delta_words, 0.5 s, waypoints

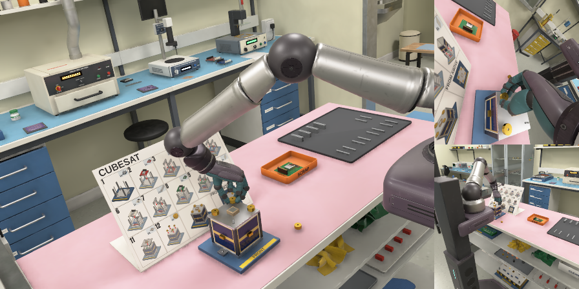R -43 597 959, 0 100 0, 97 0 26, 10, tips 16 35 124, 24 60 125, 6 59 124, -10 43 56, -22 42 51. Base. Camera 1585, -6 41 91, 99 14 0

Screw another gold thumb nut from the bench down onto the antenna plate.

R cw 8 close 10t501511497i498493498m500496499r500500500l500500500 B500500501
